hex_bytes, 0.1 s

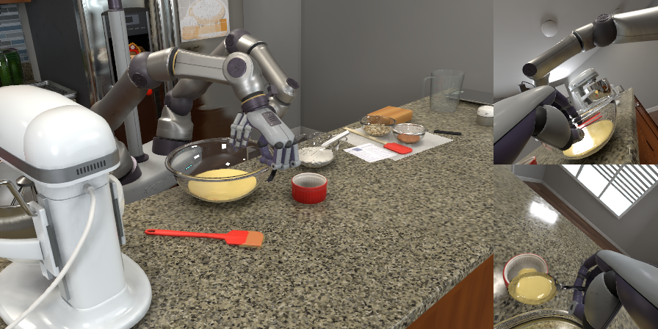R 54 442 990, -7 100 4, 66 8 -75, 0, tips 17 42 113, 23 53 113, 6 31 99, -10 29 100. L -47 456 1217, -40 63 -66, 18 76 62, 4, tips 17 -43 137, 24 -67 138, 5 -59 138, -13 -67 134. Camera 542, -1 39 92, 100 4 0

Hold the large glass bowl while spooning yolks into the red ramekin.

82B8858867ED7E8832FFA800800800800800800800800800800800800800800800800800800FFF800800800800800800800800800800800800
